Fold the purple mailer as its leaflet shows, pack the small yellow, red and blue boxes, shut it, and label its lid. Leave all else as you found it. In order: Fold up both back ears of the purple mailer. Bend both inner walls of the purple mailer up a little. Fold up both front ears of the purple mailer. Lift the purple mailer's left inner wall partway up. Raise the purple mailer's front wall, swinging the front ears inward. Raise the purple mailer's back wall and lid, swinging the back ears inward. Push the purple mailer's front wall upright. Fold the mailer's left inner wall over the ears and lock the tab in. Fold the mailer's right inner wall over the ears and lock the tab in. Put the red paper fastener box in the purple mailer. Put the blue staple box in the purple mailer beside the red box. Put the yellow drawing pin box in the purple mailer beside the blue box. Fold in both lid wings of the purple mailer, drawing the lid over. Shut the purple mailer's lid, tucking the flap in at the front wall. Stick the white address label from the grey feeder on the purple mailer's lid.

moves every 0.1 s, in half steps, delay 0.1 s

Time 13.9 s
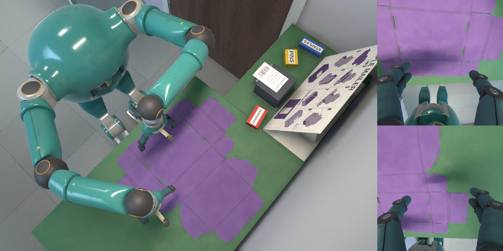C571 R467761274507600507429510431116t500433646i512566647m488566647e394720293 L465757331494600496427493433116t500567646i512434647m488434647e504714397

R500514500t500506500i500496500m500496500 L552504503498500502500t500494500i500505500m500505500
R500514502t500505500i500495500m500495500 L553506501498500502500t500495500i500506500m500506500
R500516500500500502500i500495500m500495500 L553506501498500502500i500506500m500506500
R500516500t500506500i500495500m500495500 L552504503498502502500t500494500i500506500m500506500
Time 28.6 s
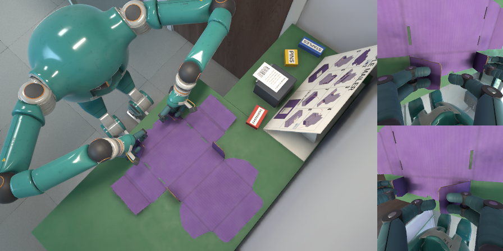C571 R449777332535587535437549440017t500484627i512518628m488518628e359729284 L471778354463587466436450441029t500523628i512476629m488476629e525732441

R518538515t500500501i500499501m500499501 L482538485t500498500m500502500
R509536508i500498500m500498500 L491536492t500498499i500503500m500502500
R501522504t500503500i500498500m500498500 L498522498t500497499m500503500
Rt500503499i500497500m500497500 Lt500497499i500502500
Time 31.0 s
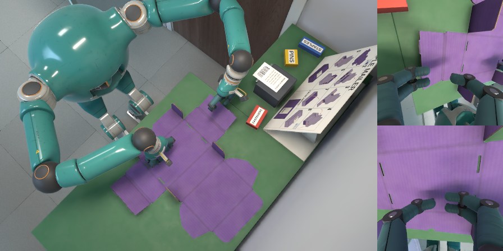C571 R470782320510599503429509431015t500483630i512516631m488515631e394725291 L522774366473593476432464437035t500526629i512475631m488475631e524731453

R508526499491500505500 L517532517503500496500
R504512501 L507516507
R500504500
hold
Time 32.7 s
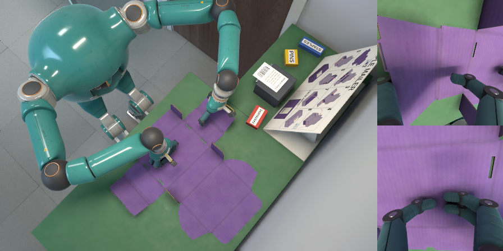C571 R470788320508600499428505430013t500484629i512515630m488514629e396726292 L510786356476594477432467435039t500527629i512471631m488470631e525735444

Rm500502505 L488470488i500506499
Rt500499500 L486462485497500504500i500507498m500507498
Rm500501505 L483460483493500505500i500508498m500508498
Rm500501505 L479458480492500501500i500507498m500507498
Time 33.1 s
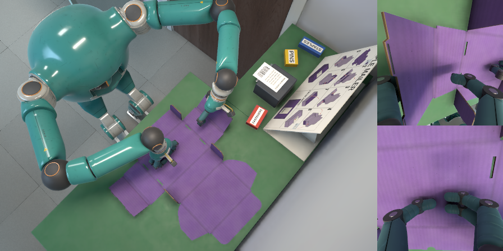C571 R470788320508600498428504430014t500484629i512515630m488515629e396726292 L508779353474594476432465436038t500527629i512472631m488472631e525733442

Rm500501506 L475458477491500494500
Ri500500501 L468464472486502487500
Ri500499500 L463470467483502481500m500503500
R502516502 L463476465485500479500i500502500
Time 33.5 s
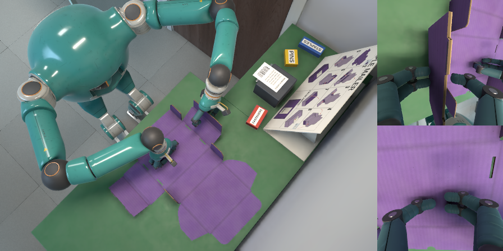C571 R470788320508600498428504430014t500484629i512515631m488515630e396726292 L503771349481593468429464439033t500527629i512477629m488477629e524730440

Ri500500499m500502505 L463482465489498480500i500501501m500501501e493478470
L465490468491498480500i500499501m500500501
L472494473495498483500i500498501m500500501
L493492491497498491500i500497501m500499501
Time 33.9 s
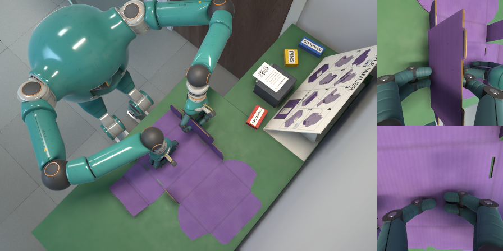C571 R470788320508600498428504430014t500484629i512515630m488514630e396726292 L496767342494592461425470441033t500527629i512477630m488477630e523727435

Rm500503505 L514484511
Rm500504506 L530470526
L537460533i500499500m500499500
L535450530
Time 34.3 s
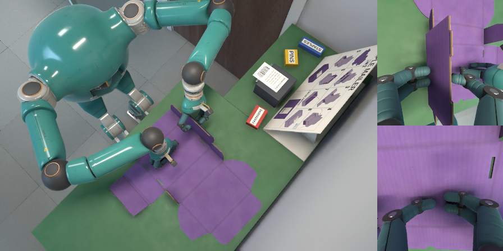C571 R470788320508600498428504430014t500484629i512515630m488514630e397726292 L499762344498592460425472440035t500527629i512475631m488475631e523724439

Rm500505506 L530444526502498500500
L516454513502492502500
R500514500t500499500i500501500m500507506 L500468498503484505500i500499500
R500502500m500508506 L488476486507474505500
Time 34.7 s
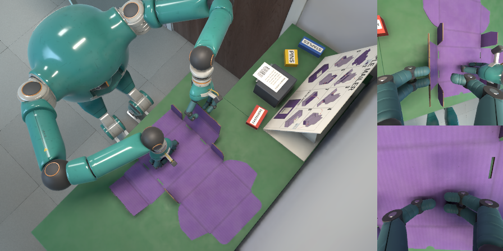C571 R470788320508600498428504430014t500484629i512515630m488514630e397726292 L503751349499592460428472437036t500527629i512474631m488474631e522721440

R500484500t500496500i500504500m500511505 L483478479509468508500e488472461
R498462500500502498500m500512504 L478488476507466507500
R498444502502502498500m500505499 L474502475507466507500
R490442508507504497500t500497500i500504500m500501496 L470516473507466509500
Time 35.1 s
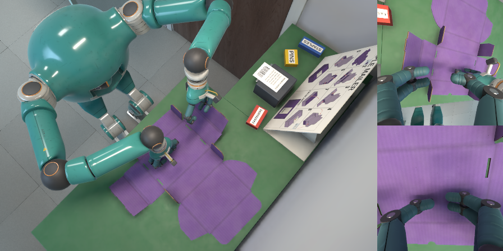C571 R470782320508600499428505431024t500480629i512518630m488524635e396723293 L499748344503594466446472421036t500527629i512474631m488474631e520716431

R483448513513508496500t500497500m500498496 L471524469507466509500t500501501m500499500
R474454522519514493500t500495500i500505500m500501497 L471526467507466507500
R467460529526516492500 L469528468509466508500t500501500
R462466532530518491500t500495500i500505500m500504499 L467528470508466510500
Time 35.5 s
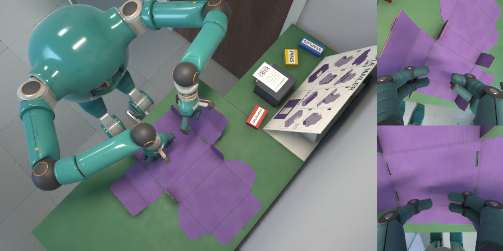C571 R466771324512599509423515438029t500476629i512523630m488523631e388720290 L493753338505596472470475408037t500528630i512474631m488474631e517716420

R460470534532520489500m500503500 L469528468507466509500
R457470537534522490500t500495500i500505500m500505500 L471528469507466509500
R457470537534522490500t500497500i500503500m500503500e429502486 L469528468507466507500
R456472533534520490500t500494501i500506501m500506501 L471530471507466507500
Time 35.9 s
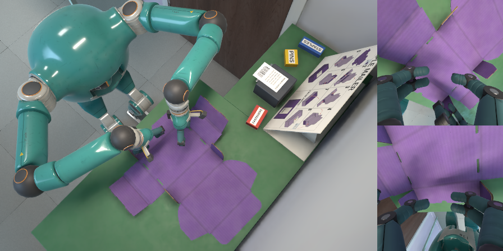C571 R457764332523593530417535457039t500471629i512527631m488527631e373721286 L486759331504598479497479402038t500528629i512474631m488473631e513717410

R452476528534520490500t500498500i500502500m500503500 L473530471507464509500i500499500
R450484518534520490500t500495503i500506504m500506504 L474534473507464509500
R446490507534522490500t500496503i500505504m500505504 L474536473507466509500
R444500496534522490500t500495506i500507506m500506506 L476538476507468507500
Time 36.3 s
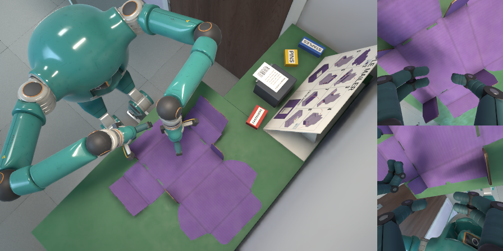C571 R447759338537580547415550481049t500467631i512532633m488533633e353724285 L480766325503599485524485404038t500528629i512473631m488473631e509719401

R445508490534520490500t500496505i500504504 L477540480507466507500t500501500m500499500
R453516488535520488500t500494508i500505507m500505507 L479542480507466509500
R466524488535520488500t500497503i500502503m500502503 L481544480508466510500e482516473
R487538492534520490500t500496507i500504507m500505507 L481544480508466510500
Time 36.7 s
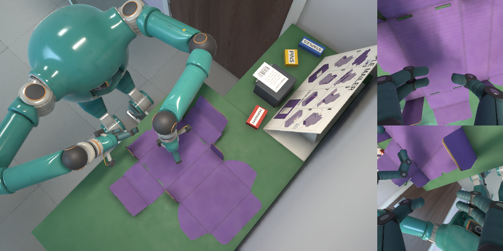C571 R436761336552563558419558509062t500460638i512539640m488539640e330727290 L475775321499600491549493413039t500529629i512473631m488473631e505723394

R507548493532520491500t500499502i500501502m500501502 L481540480507468507500
R515542496524516492500t500497505i500504505m500504505 L486534485505474507500
R513528498515510495500i500502503 L492522490503482505500
R506516499509504497500t500497503i500502503 L497510495
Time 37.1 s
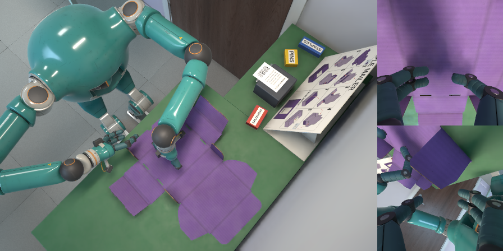C571 R437769335563546562426559532069t500457643i512543644m488543644e327730291 L471783317495600496567500426039t500529629i512473631m488472631e502727389

R502506498504502499500 L498504498500498500500
hold
R500500502 L500500500
hold
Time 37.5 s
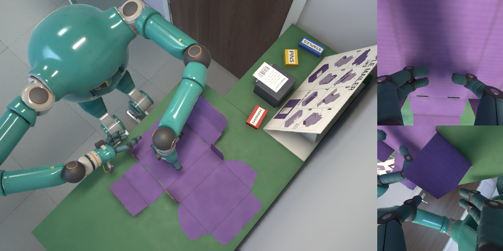C571 R438770335565544563427559535072t500455645i512544646m488544646e327731291 L471784317495600496569501427039t500529629i512473631m488472631e501727389

hold
R499508492 L492512497498502500500
R498514487498502500500 L489526492
R500514490 L491530494500502500500
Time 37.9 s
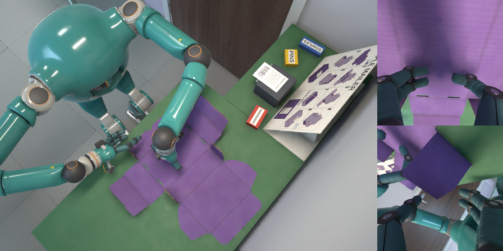C571 R438772334565544562427559535072t500455645i512544646m488544646e327731291 L470786316495600495568500427039t500529629i512473631m488472631e501728388

R503510492 L496524497
R510504488 L500516500
R518498481502500500500 L500516500
R518486479506502499500 Li500498502
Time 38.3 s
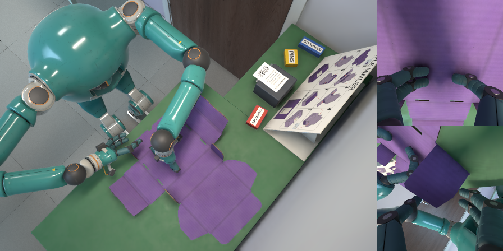C571 R439773331565544562427559535072t500455645i512544646m488544646e329732290 L469788316495600495568500426039t500529629i512473629m488473630e501729388

R516476478511504498500
R517470474513504498500 Lt500500501i500498503m500499501
R522470469516504501500
R527474464524508504500 Li500497504
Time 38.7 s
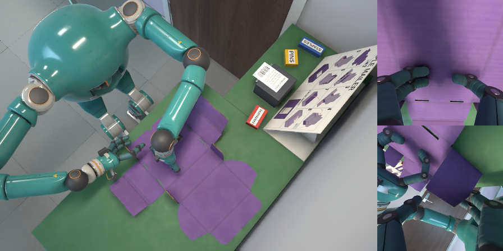C571 R443768326567538564429557541073t500455645i512545646m488544646e330734289 L469788316495600495568500426039t500529629i512473629m488473630e501729388

R532480459529510507500i500497500e524510490
R534488453531510507500e526514488 L500516500m500498501
R535494451531510509500i500493501 Lt500499502i500495505
R537502452532510512500i500491501 Li500494505
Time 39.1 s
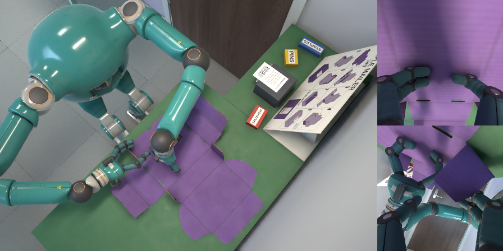C571 R448764319569529566429544555075t500455645i512550646m488544646e334736287 L469788315495600495568500426038t500529629i512475629m488473630e501730388

R537512452534510514500i500490501 Li500492505m500497502
R534524453534510516500i500488501 Li500491505
R532534457532508516500i500488501
R527542464528506515500i500488500 Li500490505
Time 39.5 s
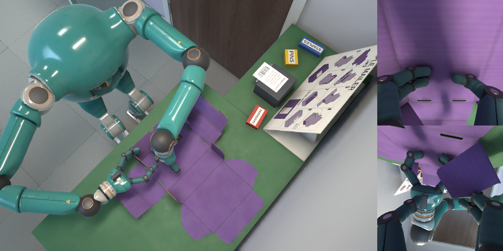C571 R456764310571518568430515569074t500455645i512547646m488544646e343742284 L469788315495600495568499426038t500529630i512476629m488472631e501730387

R521546471522506512500i500490500 L499512504i500489505
R513540482509504506500 L499488504i500488505
Ri500497500 L499458504t500499500i500495503m500499500
Ri500502500 L498428502t500497498i500505498m500503498
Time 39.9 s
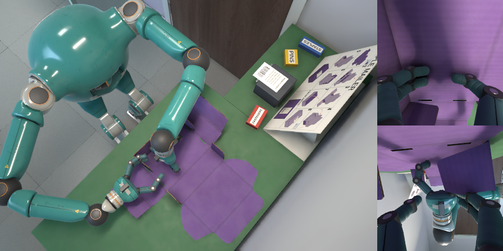C571 R460767304572514568431498573068t500455646i512535646m488544646e347745283 L469786316495600496567500426042t500528631i512468634m488471632e500728388

R495524503i500506500 L492414509t500494497i500513495m500507497
R495524503497500495500i500508500 L477426525t500497500i500500498m500504500
Ri500510500 L460446542t500498500i500504499m500504500
Ri500512500 L450472552t500499501i500504500m500504501e510468524
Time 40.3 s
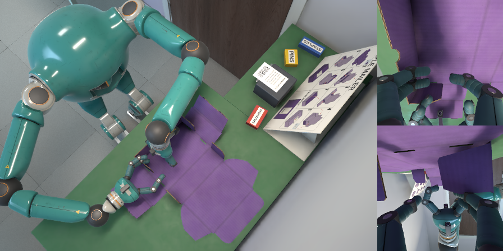C571 R460767304572514568431498573068t500455646i512534646m488544646e347745283 L467771319495600495568500426031t500524629i512476630m488476630e500721390

Ri500512500 L452498553i500505500m500505500e512480522
Ri500512500 L468526535t500498500i500505500m500505500e512502512
Ri500510500 L483546515t500493500i500505500m500505500e511520504
Ri500508500 L493548503t500497500i500505500m500505500
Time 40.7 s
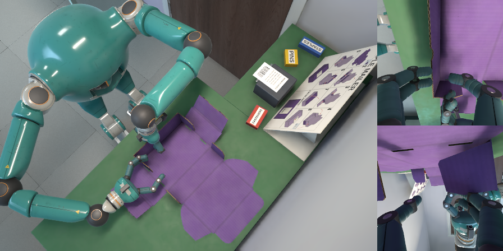C571 R460767305572513568431497573072t500455646i512544647m488544646e347745283 L457771329495600495568499426026t500523629i512479630m488481630e503718394

L500542500t500494500i500500501
L505540495t500498500i500498501
Ri500505499 L510536492t500497500m500499507
Ri500504499 L510532492t500497500
